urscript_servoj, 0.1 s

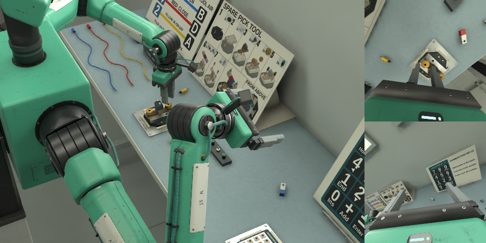R joints 12 65 45 138 81 -87 -135, 435 -425 1360, 90 18 -40, 4 -94 -34, 110. L joints 76 49 -91 115 -103 84 8, 503 208 962, -1 0 -100, -85 -52 1, 28. Torso joints 724. Base. Camera -122 -1189 2125, 33 69 -64, 89 -45 -2
servoj([0.2014, 1.1400, 0.7793, 2.3999, 1.4062, -1.5248, -2.3550]) # right
rq_move(0) # right
servoj([1.3302, 0.8559, -1.5869, 2.0101, -1.7935, 1.4631, 0.1472]) # left
rq_move(190) # left
set_torso([0.724])
set_base([0.000, 0.000, 0.0000])

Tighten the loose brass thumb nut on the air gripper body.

servoj([0.1966, 1.1315, 0.7811, 2.4040, 1.4014, -1.5259, -2.3588]) # right
servoj([1.3018, 0.8547, -1.5619, 2.0117, -1.8147, 1.4747, 0.6541]) # left
set_torso([0.726])
